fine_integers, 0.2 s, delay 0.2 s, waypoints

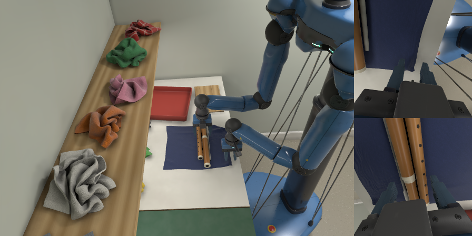R 417 -216 820, 0 0 -100, 99 -16 0, 72. L 313 -39 796, 0 0 -100, -99 17 0, 34. Base. Camera 630 750 1855, -6 -73 -68, -98 16 -8
41698,-21581,82023,-23952,-20304,55,7184,31333,-3866,79637,20212,-23968,16,3439,0,0,0

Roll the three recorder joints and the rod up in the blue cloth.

37930,-22475,82567,-23919,-20302,-31,4783,31298,-3841,79689,20389,-23860,-24,3439,0,0,0
